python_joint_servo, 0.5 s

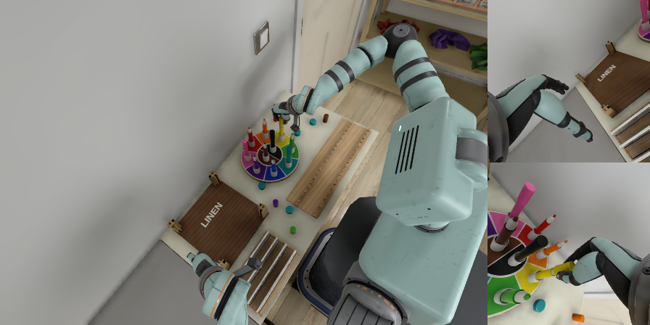R joints 100 73 -92 120 76 -79 102, 544 -214 885, 1 -11 -99, 100 0 1, 6, tips 13 26 105, 13 51 105, 6 38 54. L joints -1 94 39 138 112 -96 80, 397 328 1006, 0 0 -100, -100 0 0, 81, tips 13 10 103, 18 -89 104, 3 -90 105. Torso joints 168. Base. Camera 223 294 1684, 37 -32 -87, -80 -59 -12
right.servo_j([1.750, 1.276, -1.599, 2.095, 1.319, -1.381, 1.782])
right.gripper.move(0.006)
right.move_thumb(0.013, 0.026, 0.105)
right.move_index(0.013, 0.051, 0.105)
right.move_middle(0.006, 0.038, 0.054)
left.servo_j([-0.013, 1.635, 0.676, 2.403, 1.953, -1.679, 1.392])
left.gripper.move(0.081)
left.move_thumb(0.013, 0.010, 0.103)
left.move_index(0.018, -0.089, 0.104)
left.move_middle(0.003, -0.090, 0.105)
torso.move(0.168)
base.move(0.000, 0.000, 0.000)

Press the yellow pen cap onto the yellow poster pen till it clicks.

right.servo_j([1.686, 1.244, -1.611, 2.074, 1.234, -1.352, 1.809])
right.gripper.move(0.000)
right.move_thumb(0.014, 0.039, 0.101)
right.move_index(0.015, 0.038, 0.101)
right.move_middle(0.006, 0.038, 0.053)
left.servo_j([-0.009, 1.644, 0.666, 2.398, 1.949, -1.669, 1.390])
